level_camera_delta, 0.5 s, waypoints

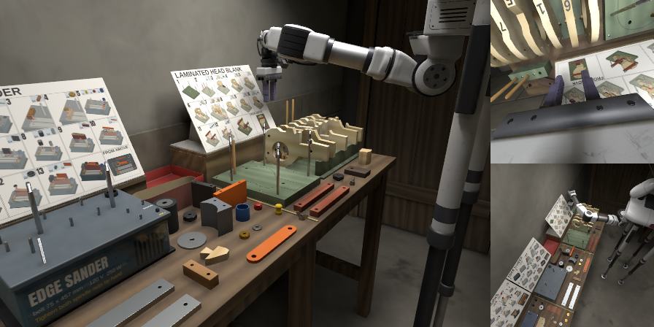R 92 197 1347, 0 100 -1, -64 0 -77, 34. Base. Camera 1248, -1 33 94, 100 2 0

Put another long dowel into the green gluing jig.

R589501660500500500500 B500500500
